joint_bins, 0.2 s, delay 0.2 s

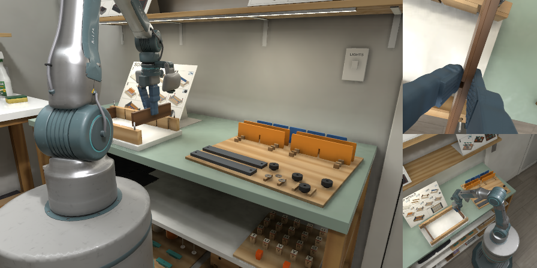R joints -8 10 117 -1 51 -156, 469 58 117, 3 -1 -100, -27 -96 0, 11. Torso joints 104. Base. Camera -437 -474 359, 89 34 -30, 35 -94 1

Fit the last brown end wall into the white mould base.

127 129 128 127 128 127 1 128 128 128 128
